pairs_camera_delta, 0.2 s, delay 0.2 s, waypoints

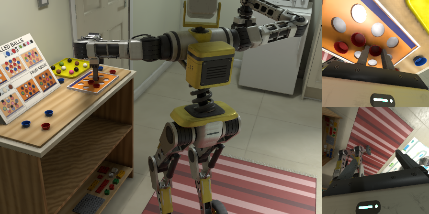R 434 -363 1975, -4 88 48, 92 -15 35, 110. L -348 -163 1975, -4 88 48, -6 -48 88, 35. Base. Camera 851, 4 -88 -48

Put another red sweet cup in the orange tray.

R: position x=+1 y=+0 z=+0 | L: position x=+0 y=+1 z=+0 rotation rx=+0.0 ry=+0.0 rz=+0.0 grip=+8 | base forward=+0 left=+0 turn_left=+0.0
